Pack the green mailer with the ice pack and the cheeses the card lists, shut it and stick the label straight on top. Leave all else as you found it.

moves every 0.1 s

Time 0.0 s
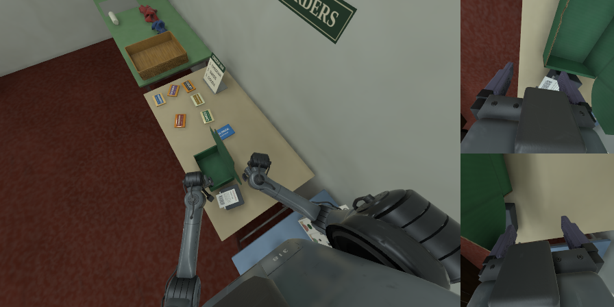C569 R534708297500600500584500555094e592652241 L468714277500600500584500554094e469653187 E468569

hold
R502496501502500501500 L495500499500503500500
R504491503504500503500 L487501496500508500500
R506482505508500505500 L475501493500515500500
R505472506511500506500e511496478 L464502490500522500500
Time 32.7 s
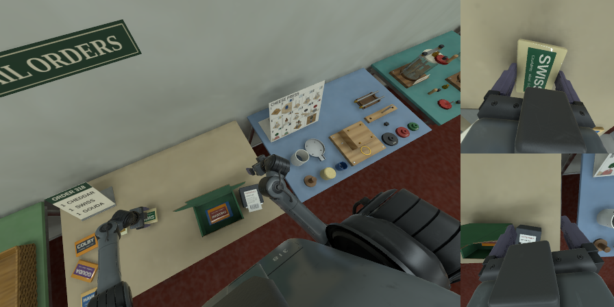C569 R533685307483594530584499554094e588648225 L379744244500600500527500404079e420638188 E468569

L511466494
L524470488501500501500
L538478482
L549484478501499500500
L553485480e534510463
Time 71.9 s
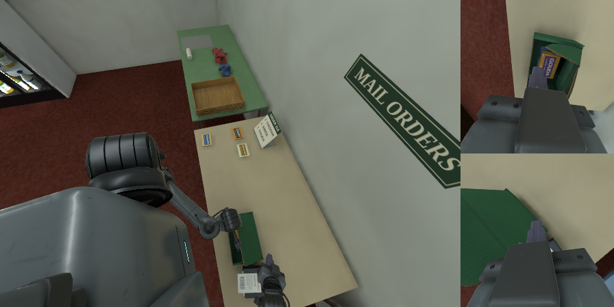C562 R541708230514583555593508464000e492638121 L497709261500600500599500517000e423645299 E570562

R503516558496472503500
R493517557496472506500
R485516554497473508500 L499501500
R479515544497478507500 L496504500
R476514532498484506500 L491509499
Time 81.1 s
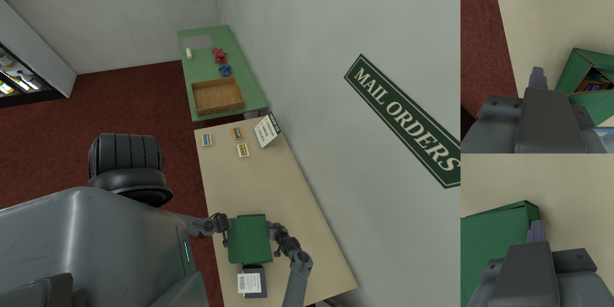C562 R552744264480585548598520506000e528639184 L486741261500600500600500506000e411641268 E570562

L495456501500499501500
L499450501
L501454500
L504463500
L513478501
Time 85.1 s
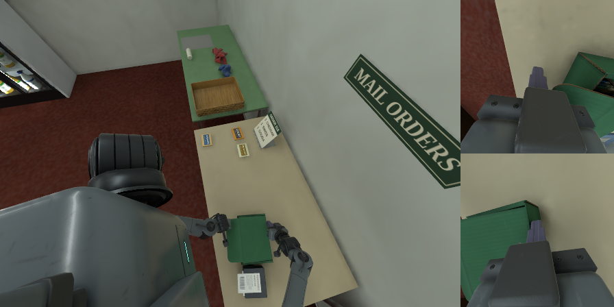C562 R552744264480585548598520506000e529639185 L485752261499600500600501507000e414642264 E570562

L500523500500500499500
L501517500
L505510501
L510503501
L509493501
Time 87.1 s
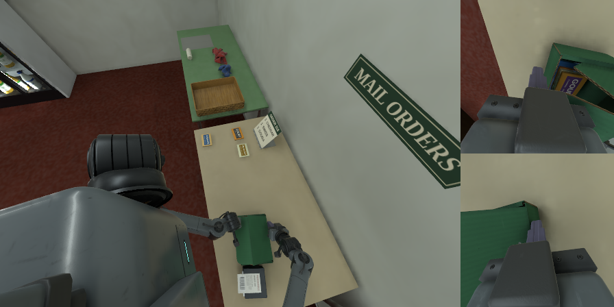C562 R552742263480585548598520506000e528639183 L498739262501600500600499506000e419644267 E570562

R489481499 L494504499
R484482499 L500506501
R479482499 L503509500
R476483499 L505510500
R476483500 L506511501
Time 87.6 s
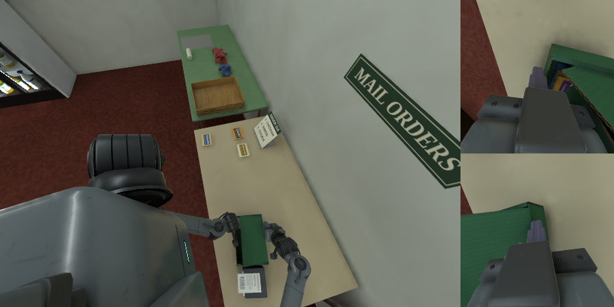C562 R544733262481586547598519505000e522644171 L498743262502600500600498506000e420644265 E570562

R475484500 L507511501
R478486499 L506511501
R483489498 L506508501
R490493500 L504505501
hold
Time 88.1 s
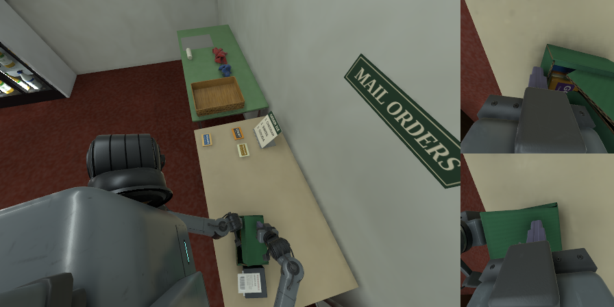C562 R534727262479586547598520506000e516646164 L500747262501600500600499506000e424646264 E570562

R499500501
hold
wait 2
R498501500501502501500 L499499500500502501500
R497503500501504501500 L497499500500504502500
R495505500 L496502500
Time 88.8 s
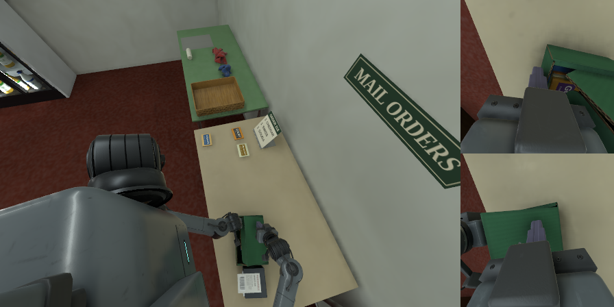C562 R534727262480585549598521503000e515647163 L500747262499600500600501503000e424646265 E570562

R494506500500502500500 L498504500500501500500
R494507500500501500500 L498505500
R493507501 L498505500
R494507501 L498503500
R494507501 L498501500
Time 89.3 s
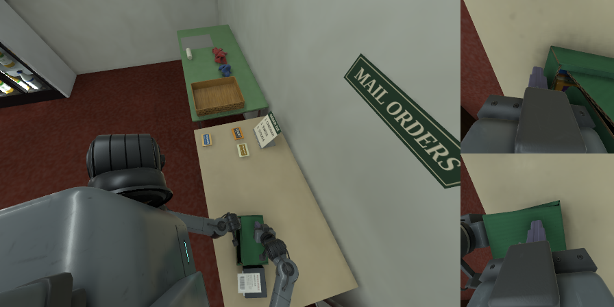C562 R532730262481585549598521502000e513647163 L498750262500600500600500502000e424646265 E570562

R494508501 L496502500
R494509500 L495502500
R493510500 L491500500
R493511500 L488497500
R493513500 L489493500
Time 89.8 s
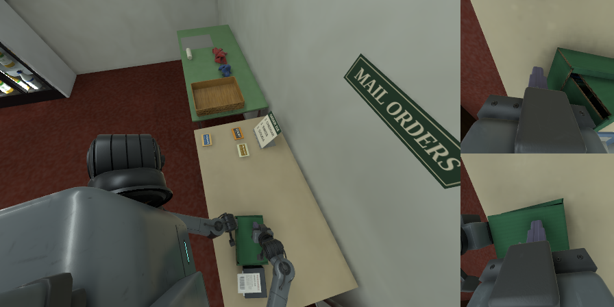C562 R530733262481585549598521502000e512648164 L494751262500600500600500502000e421645264 E570562

R495511501 L492491500
R497509500 L494490500
R497508500 L496488500
R497507500 L497486500e492498506
R497506500 L498486500e493498507
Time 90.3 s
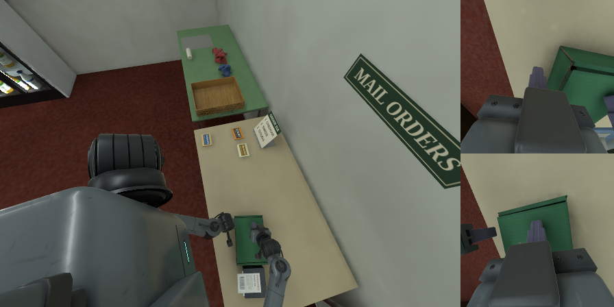C562 R529737262481585549598521502000e512648165 L491745261500600500600500502000e416643265 E570562

R497505500 L499489501e495499505
R498504500 L499492500e497499503
R498503500 L499496500e499500502
L499499500
hold
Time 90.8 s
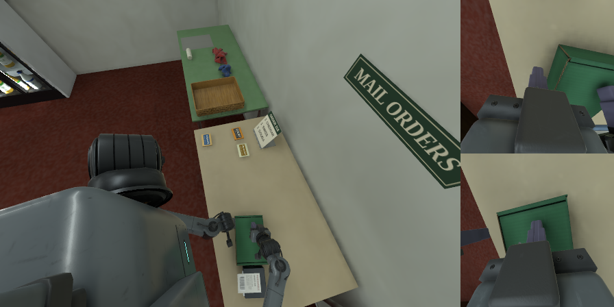C562 R529739262481585549598521502000e512648166 L491741262500600500600500503000e414643267 E570562

hold
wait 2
R499495500 L501495493501501496540
R501487500 L502489483502502491540
R504478499 L504485469502505485540
R506473499 L508484456501507479540e479489499
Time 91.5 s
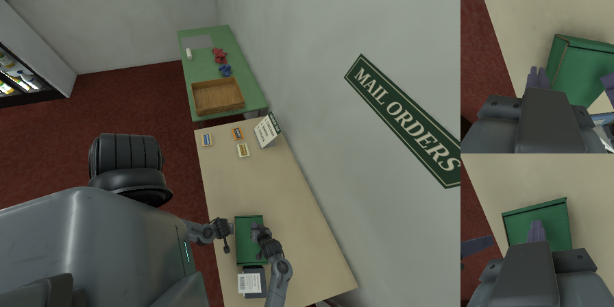C562 R529733262481585549598521502000e512648163 L492737254513599502599487498012e409640267 E570562

R505477499 L509490445496509477540e481489500
R503484501 L510497439490511476532e486492501
R502492501 L511501435484511477500e494497503
L511501435479511480500e504503505
L511498439477509484500e510507505
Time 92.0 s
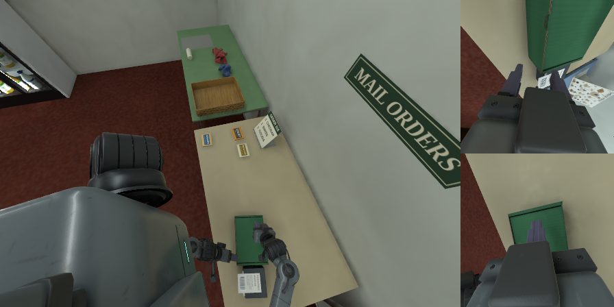C562 R531725262481585549598521502000e512647161 L498734220551582476583445489058e404637268 E570562

L510495447478506488500
L508493461482504492500
L506494475488503496500
L503498488493501498500
hold
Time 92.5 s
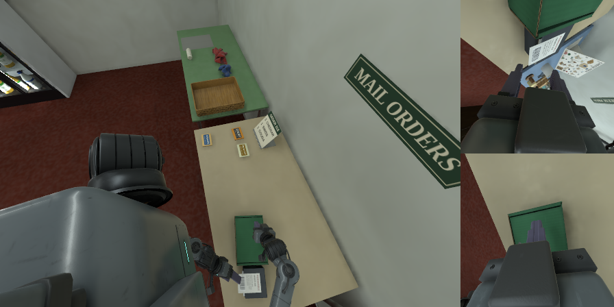C562 R531725262481585549598521502000e512647161 L501731201559564451574433501058e409640268 E570562

hold
hold
hold
hold
L505506496
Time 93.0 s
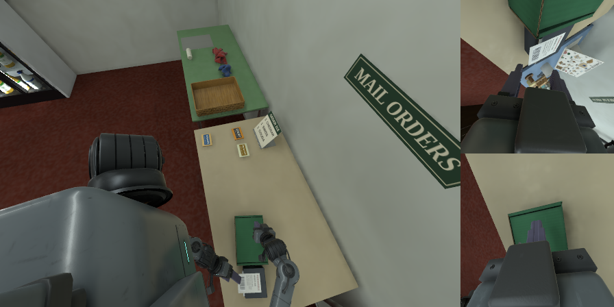C562 R531725262481585549598521502000e512647161 L501732201559564451574433502058e409640268 E570562

L511512492501500500500
L515514488
L515515488
L514515489
L513515489
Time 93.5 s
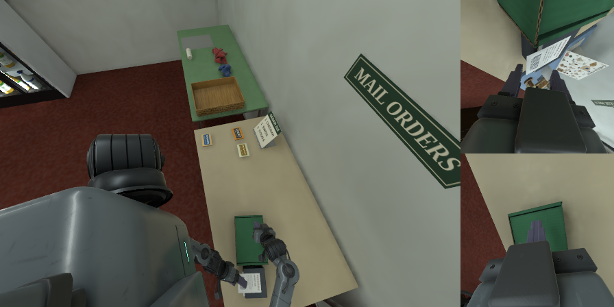C562 R531725262481585549598521502000e512647161 L509740195559564451574433501058e421644262 E570562

L512513490
L510511492
L505506496
hold
hold
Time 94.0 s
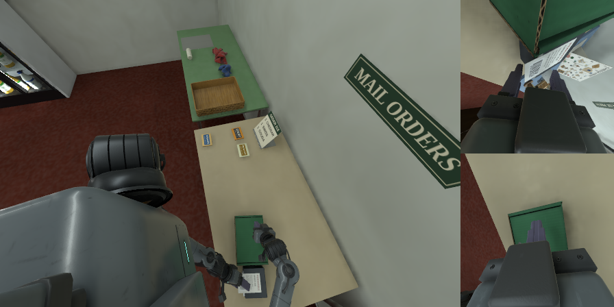C562 R531725262481585549598521502000e512647161 L513744192559565451574433501058e429645259 E570562

hold
L499499501500500500482
L498498502500500500463
L497497502
L496496503500500500460
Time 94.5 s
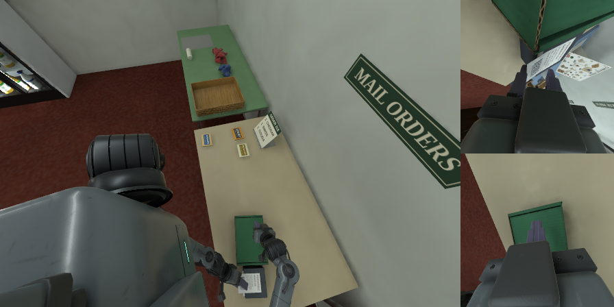C562 R531725262481585549598521502000e512647161 L512743193559565451574433501033e427645259 E570562

L497496503500500500460
L498497504
L499497504
L495503504
R498500501
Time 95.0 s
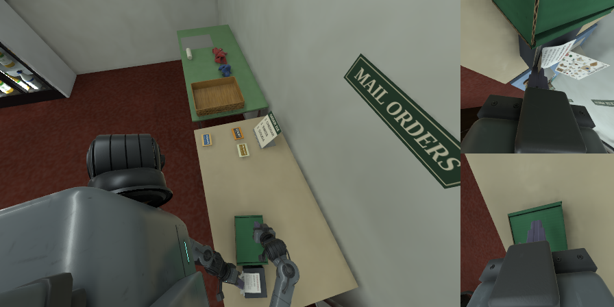C562 R531725262481585549598521502000e512647161 L511741194559564451574432501000e424645260 E570562

R500499500499500499500 L497501502
R502497496496500495500 L496493502
R504494492491499490500 L496482501
R507491487483499486500 L495471499e478493505
R510489484478499485500 L495465500
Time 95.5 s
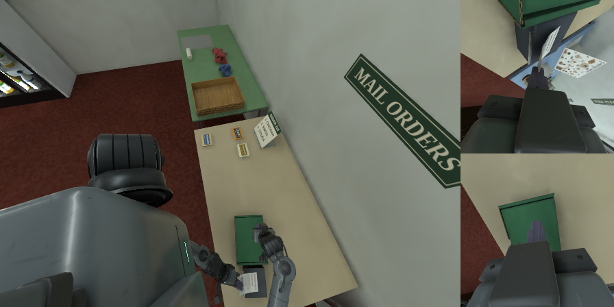C562 R533722257495595531600505501000e513647160 L509731194559565451574433501000e417643262 E570562

R513486478476499490500 L495464502500500499500
R515484470477499496500 L497466505500500497500
R514486473483499500500 L501472517500500491500
R508491481490499501500e477504523 L505479529500500485500
R503496490495500501500e482503513 L510487544500500483500
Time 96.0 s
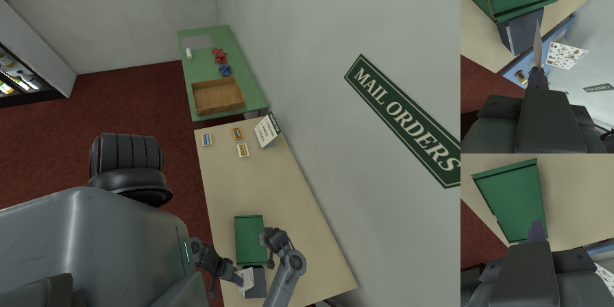C562 R539715245500600501600500502000e507648172 L509716204568554451563422501000e406639269 E570562

L514491553500500483500
R501500500499500500500 L517498558500500486500
L515507559500500490500
L513511555500500493500
L510511547500500494500e512503528
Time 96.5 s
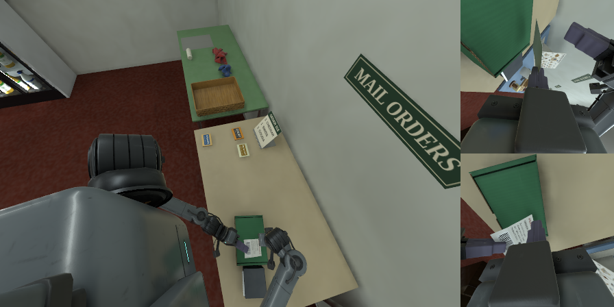C562 R540715245500600500600500502000e505649174 L517717235578539451545411501000e408641288 E570562

L507510534500500496500
L505507522500499498500
L502503510
L500501503
hold
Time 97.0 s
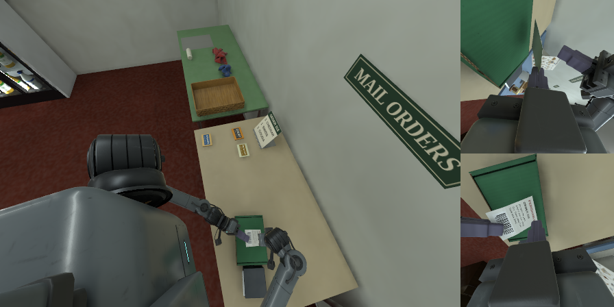C562 R540716245500600500600500502000e506649174 L519720243580537452542409501000e411641294 E570562

hold
L498506499
R500501500 L496512499
R498508500 L494517499
R496517500 L493520499
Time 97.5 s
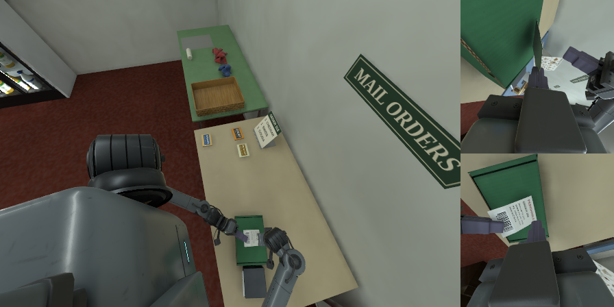C562 R539718245500600500600500502000e507648173 L517726243580537452542409501000e413642293 E570562

R493526499 L493521499
R491533499 L494520499
R491532500 L495517499
R494527500501499500500 L495513499501500500500
R495523499
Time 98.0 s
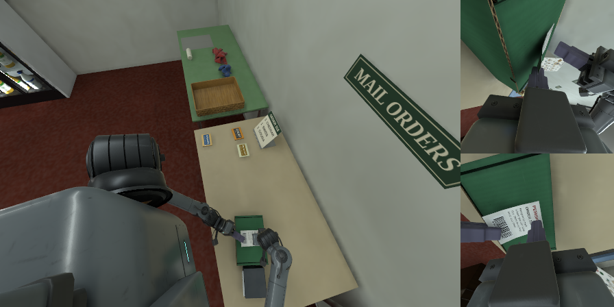C562 R535734244500600500600500503000e516646168 L514735243580537452542409501000e417645291 E570562

R496520499
R497516501 L501500501
R499512501
R500506500 L500500500
R500503500
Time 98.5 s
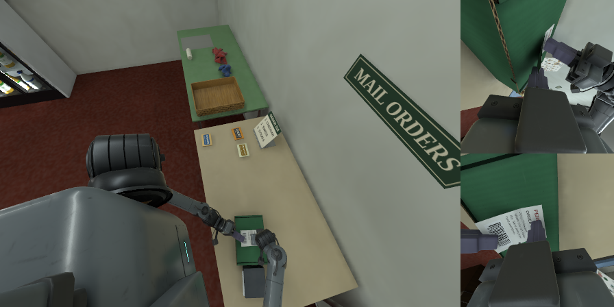C562 R534741244500600500600500503000e517646169 L514735243580537452542409501000e418645291 E570562

hold
hold
L499500500500500500514
hold
hold
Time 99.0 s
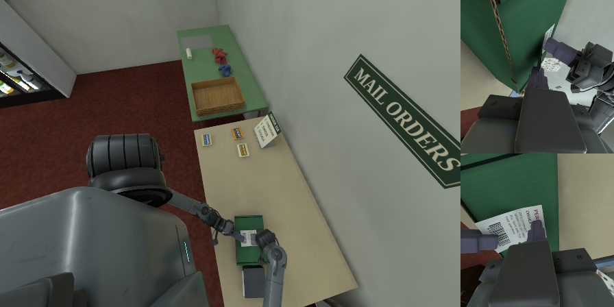C562 R534740244500600500600500503000e517646169 L514735243580537452542409501000e418645291 E570562

hold
hold
hold
L498498503
L492496506
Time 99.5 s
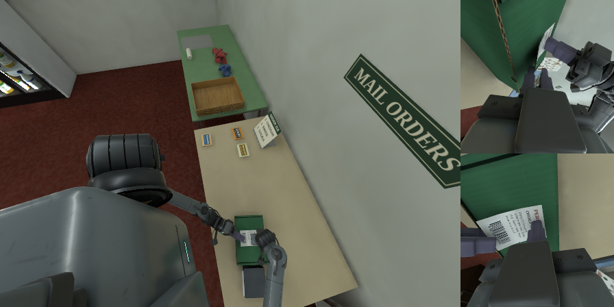C562 R534740244500600500600500503000e517646169 L513734243580537452542409501014e417644291 E570562

L485494509
L479492512499501500500
L475491516
L471490518500500500500
R499500500 L469490518
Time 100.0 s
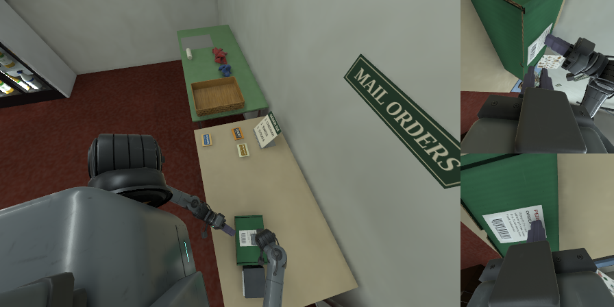C562 R534740244500600500600500503000e517646169 L499730251579537451543410501014e406639297 E570562

R498495500 L470490519
R492492500 L475491515
R485493500 L482494510
R482499499 L490497506
R483504499
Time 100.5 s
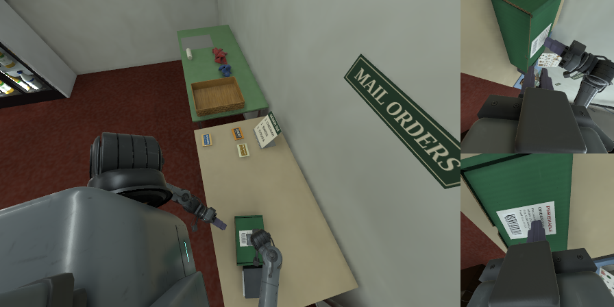C562 R527738244500600500600500503000e514647167 L489726258579537451542409501014e398632302 E570562

R487507499
R493509499 L500500500
R498508500
hold
R499500501
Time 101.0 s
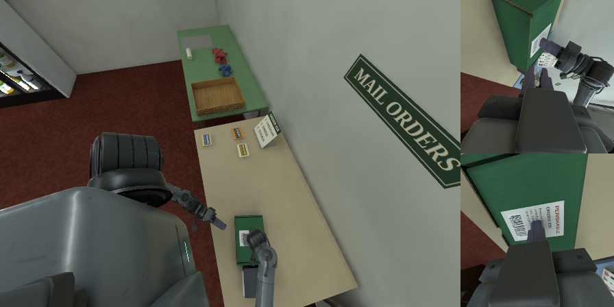C562 R524741244500600500600500503000e514647167 L489726258579537452542409501014e398632302 E570562

R497495501
R492492500
R485494499
R482500499
R483504499
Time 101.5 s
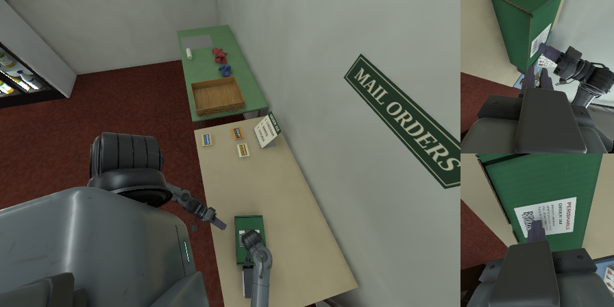C562 R518739244500600500600500503000e511648165 L489726258579537451542409501014e398632302 E570562

R487507499
R493509500
R498507501
R500504500
hold
hold
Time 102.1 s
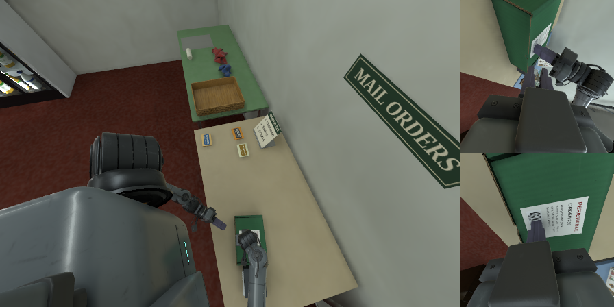C562 R515741244500600500600500503000e510648165 L489726258579537451542409501014e398632302 E570562

R500496500
R501487500500500501540
R507475501500500500540 L500500500
R514467501500500500540 L500499500500500500540
R518465501500500500540 L501495500500500500540
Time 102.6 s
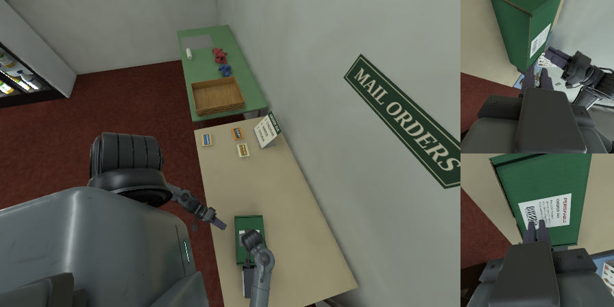C562 R519729244500600501600500503016e507649163 L489726258579536451542409501014e398631302 E570562

R518468501500500500540 L500491500500500500540e495495505
R515476500499500500540 L499489501500500500540e494494506
R510485500499500500540 L499490500500500500540e494494504
R505493500500500500540 L500494499500500500540
R502498499500500500527 L501498500500500500540
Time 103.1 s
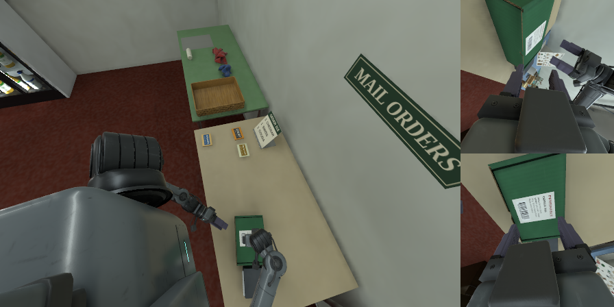C562 R525720244500600500600500503088e500650167 L489721257579537451542409501054e395629304 E570562

hold
hold
hold
hold
hold
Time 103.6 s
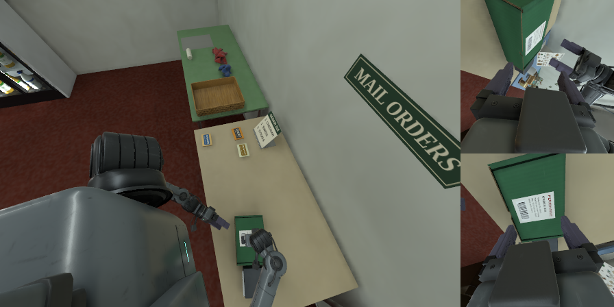C562 R525719244500600500600500503094e500650167 L489721258579537451542409501094e395629304 E570562

hold
hold
hold
hold
hold
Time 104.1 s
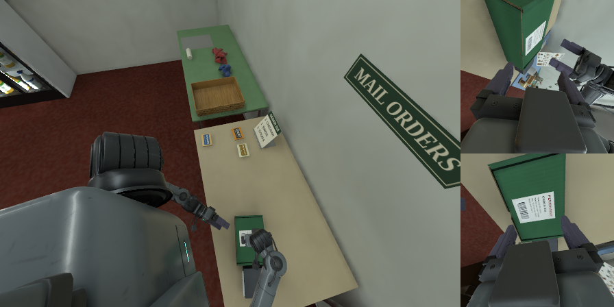C562 R525719244500600500600500503094e500650167 L489721258579537451542409501094e395629304 E570562

done
